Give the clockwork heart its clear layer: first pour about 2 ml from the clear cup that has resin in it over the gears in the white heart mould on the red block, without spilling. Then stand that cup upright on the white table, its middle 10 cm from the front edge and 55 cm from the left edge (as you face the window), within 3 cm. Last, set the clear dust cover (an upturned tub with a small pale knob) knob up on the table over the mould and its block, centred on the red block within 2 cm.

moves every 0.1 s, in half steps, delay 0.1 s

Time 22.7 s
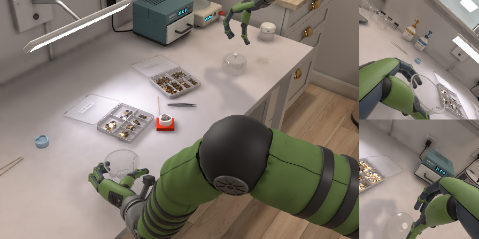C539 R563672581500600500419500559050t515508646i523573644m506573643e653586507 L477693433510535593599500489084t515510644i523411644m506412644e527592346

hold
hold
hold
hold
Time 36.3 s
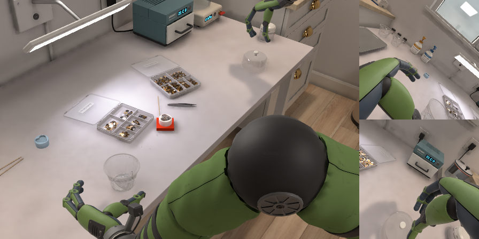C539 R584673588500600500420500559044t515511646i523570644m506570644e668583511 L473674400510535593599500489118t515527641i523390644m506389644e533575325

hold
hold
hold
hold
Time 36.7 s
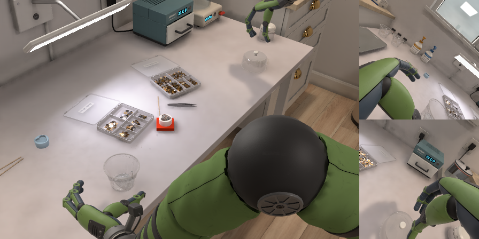C539 R584673588500600500420500559044t515511646i523570644m506570644e668583511 L473674400510535593599500489118t515527641i523390644m506389644e533575325

hold
hold
hold
hold
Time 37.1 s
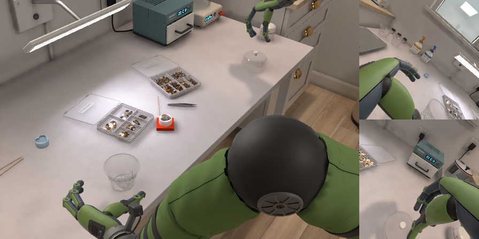C539 R584673588500600500420500559044t515511646i523570644m506570644e668583511 L473674400510535593599500489118t515527641i523390644m506389644e533575325

hold
hold
hold
hold
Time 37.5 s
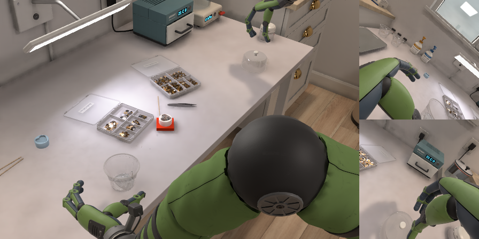C539 R584673588500600500420500559044t515511646i523570644m506570644e668583511 L473674400510535593599500489118t515527641i523390644m506389644e533575325

hold
hold
hold
hold
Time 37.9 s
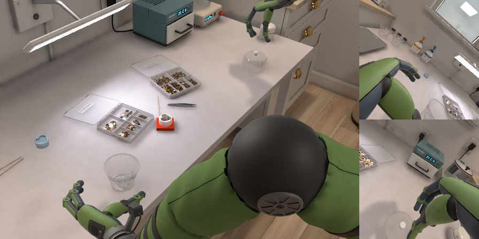C539 R584673588500600500420500559044t515511646i523570644m506570644e668583511 L473674400510535593599500489118t515527641i523390644m506389644e533575325

hold
hold
hold
hold
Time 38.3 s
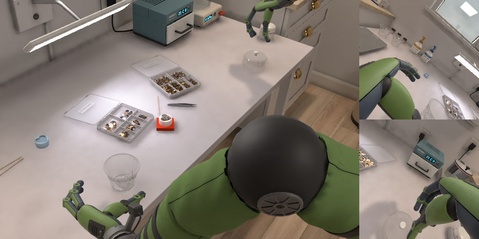C539 R584673588500600500420500559044t515511646i523570644m506570644e668583511 L473674400510535593599500489118t515527641i523390644m506389644e533575325

hold
hold
hold
hold
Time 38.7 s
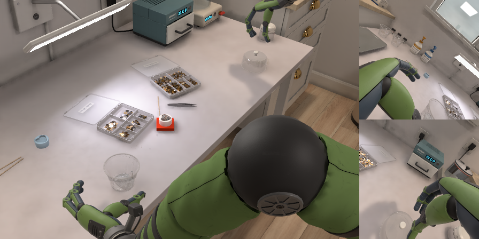C539 R584673588500600500420500559044t515511646i523570644m506570644e668583511 L473674400510535593599500489118t515527641i523390644m506389644e533575325

hold
hold
hold
hold
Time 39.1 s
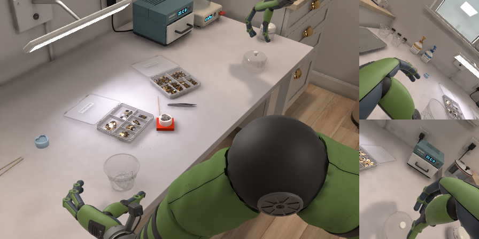C539 R584673588500600500420500559044t515511646i523570644m506570644e668583511 L473674400510535593599500489118t515527641i523390644m506389644e533575325

hold
hold
hold
hold
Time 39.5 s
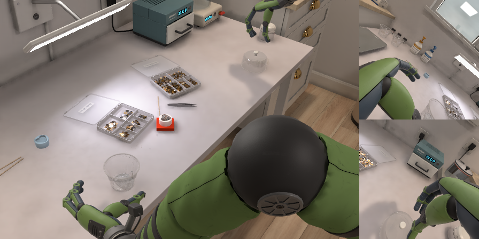C539 R584673588500600500420500559044t515511646i523570644m506570644e668583511 L473674400510535593599500489118t515527641i523390644m506389644e533575325

R499518494t500502500i500498500m500497500e500516507
R495538490t500501500i500499500m500499500
R492560487t500505501i499497500m500498500
R492568487t500504500i500496500m500497500
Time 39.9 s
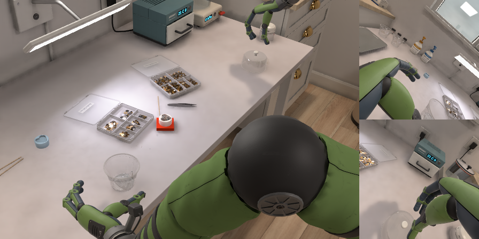C539 R583678587500600500420500559040t515513647i523569644m506568644e668585512 L473674400510535593599500489118t515527641i523390644m506389644e533575325

R493566488i500498500m500498500
R498556492t500500499i500499500m500498500
R498536496t500501500i500499500
Rt500499500i500499500
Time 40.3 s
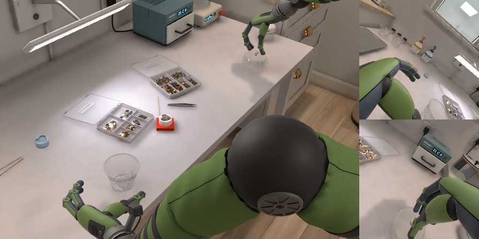C539 R582687585500600500420500559034t515517647i523566644m506566644e666589513 L473674400510535593599500489118t515527641i523390644m506389644e533575325

Rt500499500
R501498498
hold
hold
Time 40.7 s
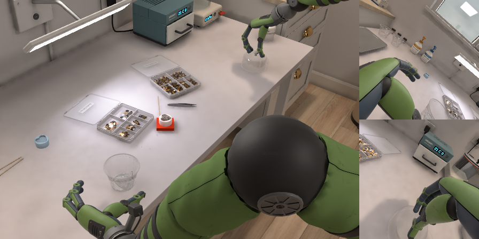C539 R582688585500600500420500559035t515516646i523565644m506566644e666590513 L473674400510535593599500489118t515527641i523390644m506389644e533575325

hold
hold
hold
hold
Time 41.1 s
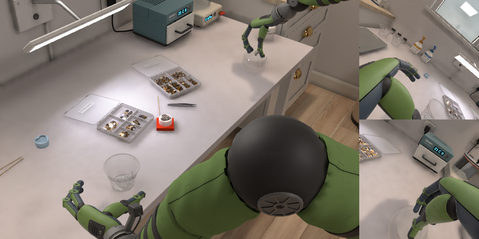C539 R582688585500600500420500559035t515516646i523565644m506566644e666590513 L473674400510535593599500489118t515527641i523390644m506389644e533575325

Rt500504500i500497500m500496500
Rt500505500i500496500m500495500
Rt500505500i500496500m500495500
Rt500505500i500496500m500495500
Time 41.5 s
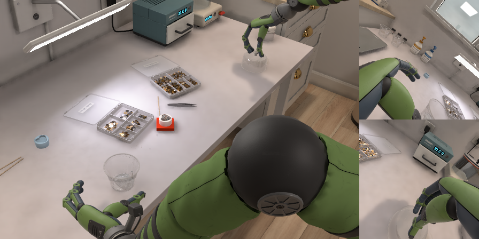C539 R582688585500600500420500559027t515520647i523562644m506562644e666590513 L473674400510535593599500489118t515527641i523390644m506389644e533575325

Rt500505500i500496500m500495500
Rt500505500i500496500m500495500
Rt500505500i500495500m500495500
Rt500505500i500495500m500495500
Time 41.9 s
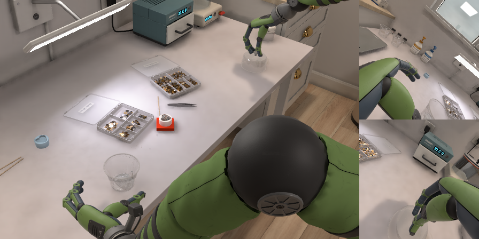C539 R582688586500600500420500559017t515525647i523557644m506556644e666590513 L473674400510535593599500489118t515527641i523390644m506389644e533575325

Rt500499500i500495500m500500499
Ri500498500
Rt500505500i499499499m500497499
Rt500511500i499497498m500495499
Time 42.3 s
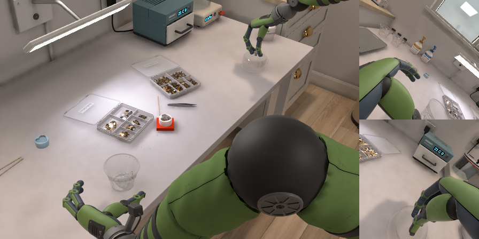C539 R582688586500600500420500559015t515525646i523554644m506555643e666590513 L473674400510535593599500489118t515527641i523390644m506389644e533575325

Rt500509500m500496499
Rt501509500
Rm500496498
hold
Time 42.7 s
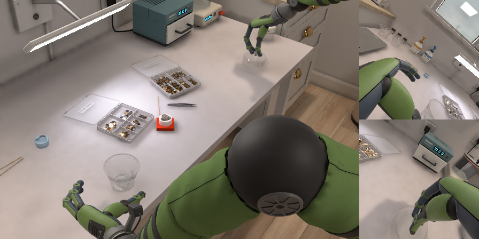C539 R582688585500600500420500559012t515527647i523554643m506554644e666590513 L473674400510535593599500489118t515527641i523390644m506389644e533575325

hold
hold
hold
hold
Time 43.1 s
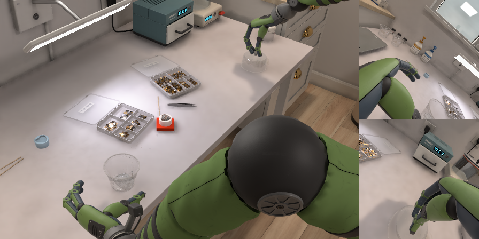C539 R582688586500600500420500559012t515527647i523554643m506554644e666590513 L473674400510535593599500489118t515527641i523390644m506389644e533575325

hold
hold
hold
hold
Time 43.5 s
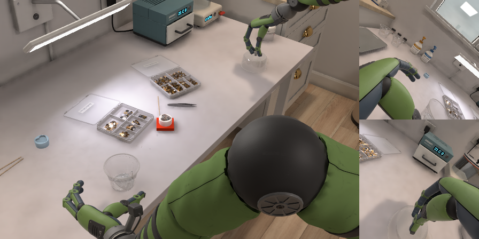C539 R582688586500600500420500559012t515527647i523554643m506554644e666590513 L473674400510535593599500489118t515527641i523390644m506389644e533575325

hold
hold
hold
hold
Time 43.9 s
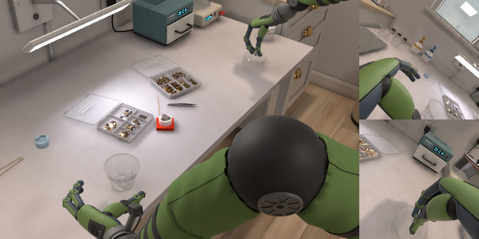C539 R582688586500600500420500559012t515527647i523554643m506554644e666590513 L473674400510535593599500489118t515527641i523390644m506389644e533575325

hold
hold
hold
hold
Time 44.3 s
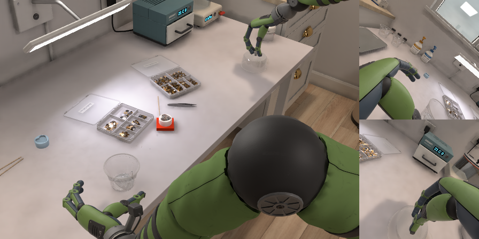C539 R582688586500600500420500559012t515527647i523554643m506554644e666590513 L473674400510535593599500489118t515527641i523390644m506389644e533575325

hold
hold
hold
hold
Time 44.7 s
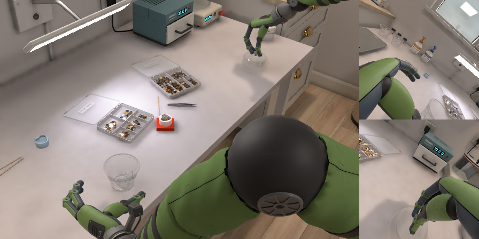C539 R582688586500600500420500559012t515527647i523554643m506554644e666590513 L473674400510535593599500489118t515527641i523390644m506389644e533575325

hold
R501476498
R499452497
R488422485
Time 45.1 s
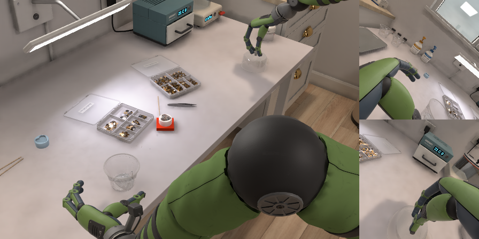C539 R582686586500600500420500559012t515527647i523554643m506554644e666588513 L473674400510535593599500489118t515527641i523390644m506389644e533575325

R476410468
R451424440
R429448415
R413474398
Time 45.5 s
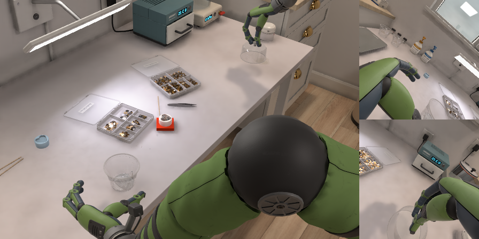C539 R577675580500600500420500559012t515527647i523554643m506554644e665581509 L473674400510535593599500489118t515527641i523390644m506389644e533575325

R406488388
R405494386
R403496385
R403496385
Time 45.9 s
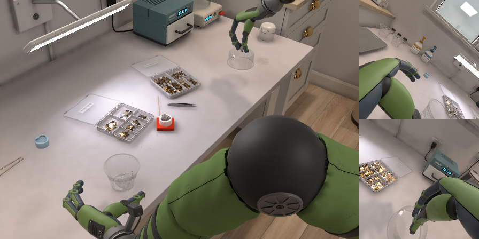C539 R563673563500600500420500559012t515527647i523554643m506554644e655573501 L473674400510535593599500489118t515527641i523390644m506389644e533575325

R403498385
R403498385
R403498385
R403498385
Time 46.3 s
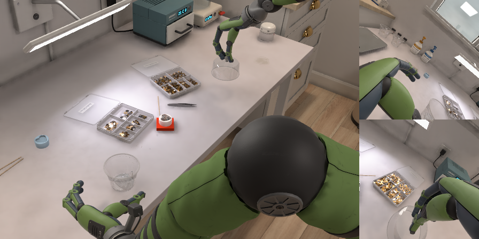C539 R546673543500600500420500559012t515527647i523554643m506554644e639568488 L473674400510535593599500489118t515527641i523390644m506389644e533575325

R402496386
R402496386e423504428
R402498386
R402498386t500508500m500495498
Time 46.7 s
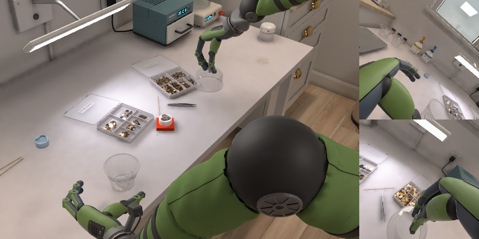C539 R533673528500600500420500559012t515527647i523554643m506554644e630567479 L473674400510535593599500489118t515527641i523390644m506389644e533575325

R403498385
R405498386
R406500388
R413508396
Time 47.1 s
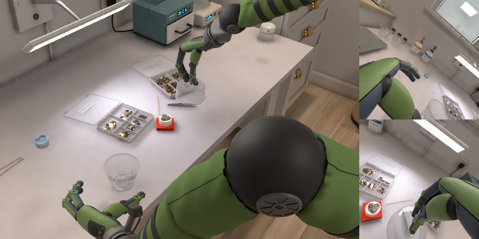C539 R518673510500600500420500559012t515527647i523554643m506554644e619570467 L473674400510535593599500489118t515527641i523390644m506389644e533575325

R421514405
R434518421
R451518440
R470512461t500509500i500497499m500495497
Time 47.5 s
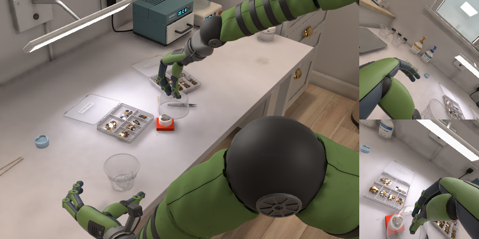C539 R505676494501600500420500559012t515527647i523554643m506554644e608576456 L473674400510535593599500489118t515527641i523390644m506389644e533575325

R486506481
Rm499494497
Rt500510500
Ri499497499
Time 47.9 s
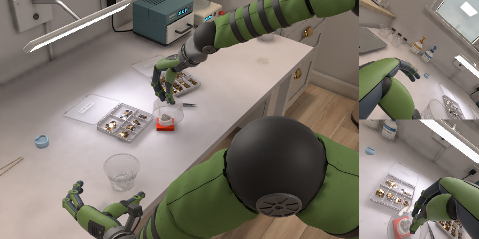C539 R503677492500600500420500559012t515527647i523554643m506554643e607578454 L473674400510535593599500489118t515527641i523390644m506389644e533575325

Rt500510500i499496499
hold
hold
R504498501
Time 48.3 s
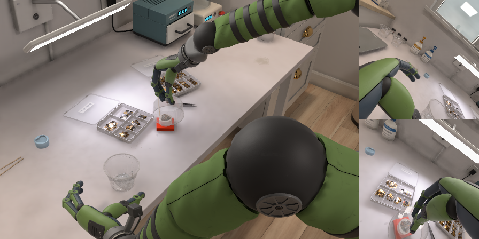C539 R502677492500600500420500559011t515528647i523554644m505554643e607578454 L473674400510535593599500489118t515527641i523390644m506389644e533575325

R505498503t500507499i499498499
hold
hold
Ri500497499
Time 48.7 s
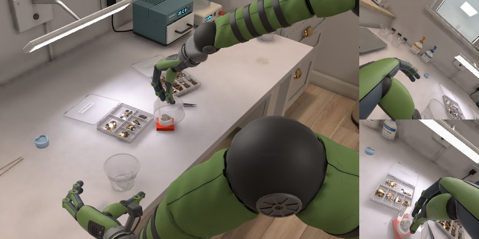C539 R503677492500600500420500559011t515528646i523554644m505554643e607578454 L473674400510535593599500489118t515527641i523390644m506389644e533575325

hold
hold
hold
hold
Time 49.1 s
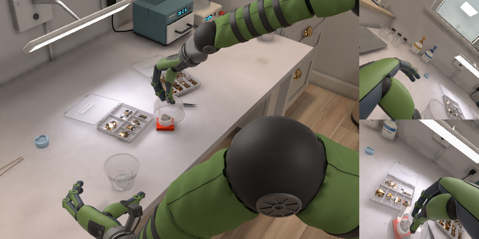C539 R503677492500600500420500559011t515528646i523554644m505554643e607578454 L473674400510535593599500489118t515527641i523390644m506389644e533575325

hold
hold
hold
hold
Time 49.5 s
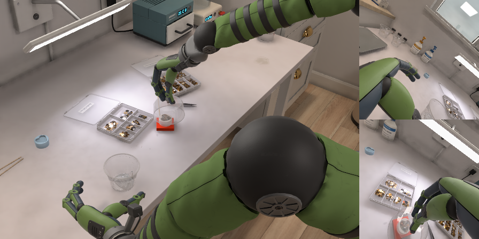C539 R503677492500600500420500559011t515528646i523554644m505554643e607578454 L473674400510535593599500489118t515527641i523390644m506389644e533575325

hold
hold
hold
hold
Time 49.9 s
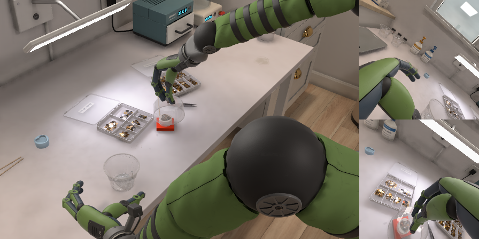C539 R503677492500600500420500559011t515528646i523554644m505554643e607578454 L473674400510535593599500489118t515527641i523390644m506389644e533575325

hold
hold
hold
hold
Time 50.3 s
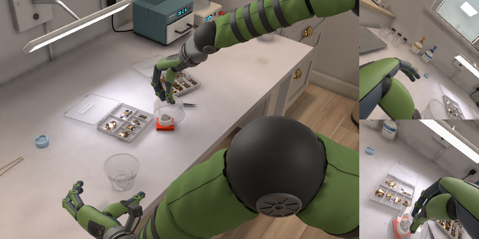C539 R503677492500600500420500559011t515528646i523554644m505554643e607578454 L473674400510535593599500489118t515527641i523390644m506389644e533575325

hold
hold
Rt499507500m501494497
hold
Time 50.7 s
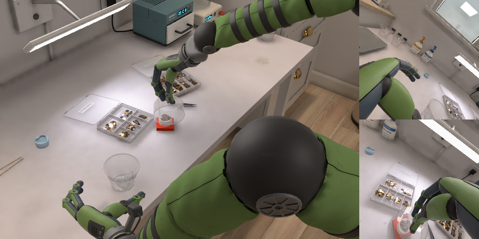C539 R503677492500600500420500559011t515528646i523554644m505554643e607578454 L473674400510535593599500489118t515527641i523390644m506389644e533575325

hold
hold
hold
hold
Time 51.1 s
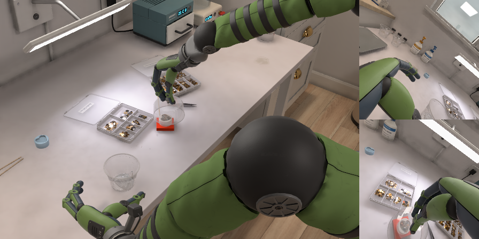C539 R503677492500600500420500559011t515527646i523553644m506554643e607578454 L473674400510535593599500489118t515527641i523390644m506389644e533575325

Rt500509500i499497499
hold
Rt500510500
R504502501501500506500
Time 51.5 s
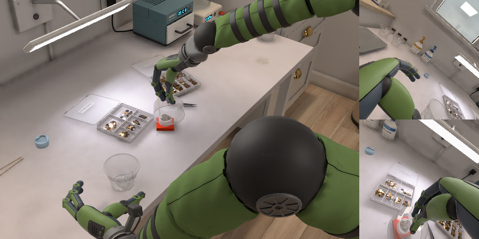C539 R503677492500600500420500559011t515527646i523553644m506554643e607578454 L473674400510535593599500489118t515527641i523390644m506389644e533575325

R509510501501500513500i499496499m499493497
R509520501502500516500
R509526501t500510500
R506528502t500511500
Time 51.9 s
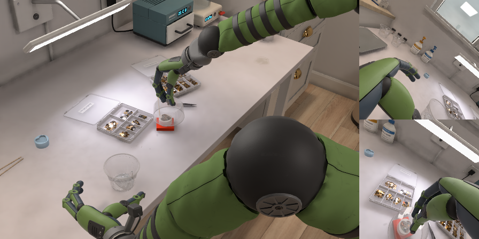C539 R503679493495600501420495559011t515528646i523553644m506553643e607577453 L473674400510535593599500489118t515527641i523390644m506389644e533575325

R504528501
R503522502502500501500
R501516503
R499510502
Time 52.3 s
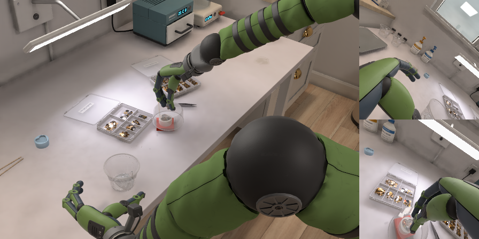C539 R503683493493600501420494559011t515528647i523553644m506554644e606578451 L473674400510535593599500489118t515527641i523390644m506389644e533575325

R498506503
R501506503
R502506501
R502510501
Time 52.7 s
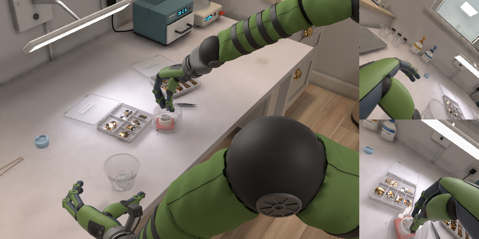C539 R503684493493600502420493559011t515528647i523553644m506554644e605580451 L473674400510535593599500489118t515527641i523390644m506389644e533575325

R503512499
R503514499
R503514499
R503512499
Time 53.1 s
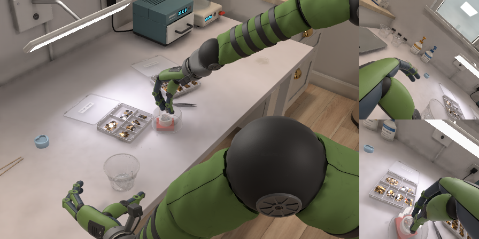C539 R503687493493600502420494559011t515528647i523553644m506554644e604581451 L473674400510535593599500489118t515527641i523390644m506389644e533575325

hold
R503504502
Rt500508500i499497499m500494497
Rt500507500
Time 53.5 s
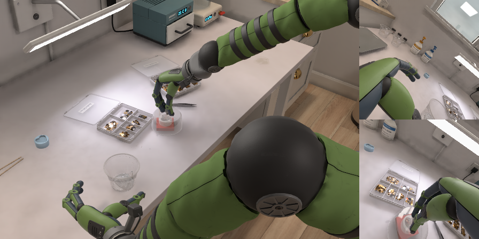C539 R503688493493600502420493559011t515528647i523553644m506554644e604582451 L473674400510535593599500489118t515527641i523390644m506389644e533575325

Rt500509500
Rt500511500i500496498
Rt500512500i499495498m500493497
hold
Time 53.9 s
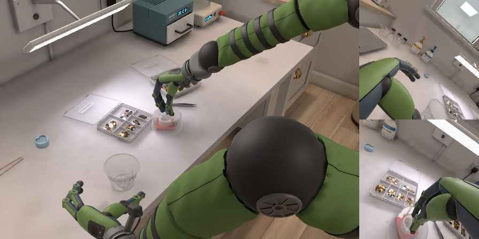C539 R503688493493600502420493559011t515528647i523553644m506553643e604582451 L473674400510535593599500489118t515527641i523390644m506389644e533575325

hold
Rt500512499
hold
hold
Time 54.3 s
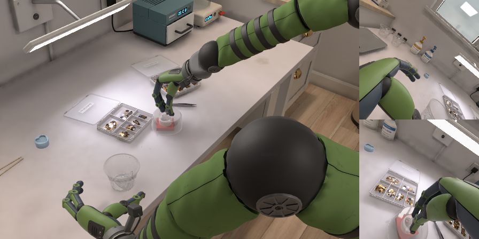C539 R503688493493600502420493559011t515528647i523553644m506553643e604582451 L473674400510535593599500489118t515527641i523390644m506389644e533575325

hold
hold
hold
hold
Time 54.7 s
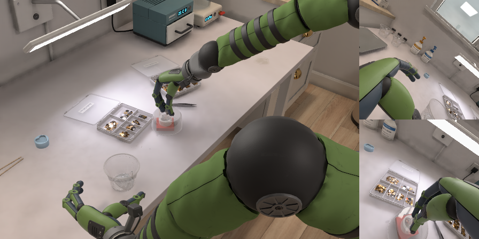C539 R503688493493600502420493559011t515528646i523553644m506553643e604582451 L473674400510535593599500489118t515527641i523390644m506389644e533575325

hold
hold
hold
hold
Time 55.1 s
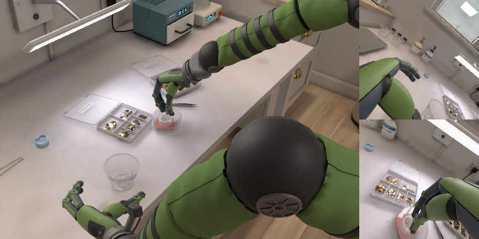C539 R503688493493600502420493559011t515528646i523553644m506553643e604582451 L473674400510535593599500489118t515527641i523390644m506389644e533575325

hold
hold
hold
hold
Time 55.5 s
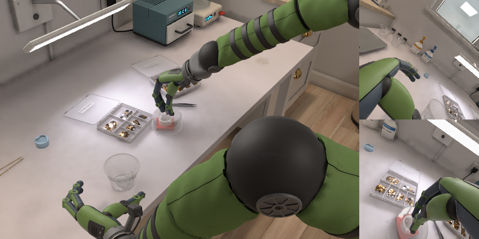C539 R503688493493600502420493559011t515528646i523553644m506553643e604582451 L473674400510535593599500489118t515527641i523390644m506389644e533575325

hold
hold
hold
hold
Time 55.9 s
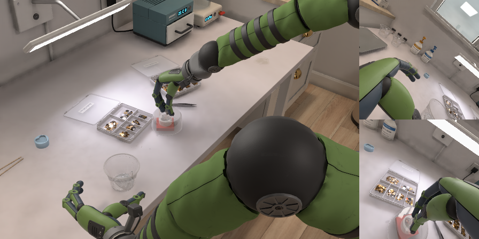C539 R503688493493600502420493559011t515528646i523553644m506553643e604582451 L473674400510535593599500489118t515527641i523390644m506389644e533575325

hold
hold
hold
hold
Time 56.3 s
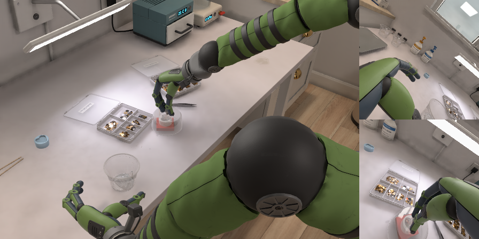C539 R503688493493600502420493559011t515528646i523553644m506553643e604582451 L473674400510535593599500489118t515527641i523390644m506389644e533575325

hold
hold
hold
hold
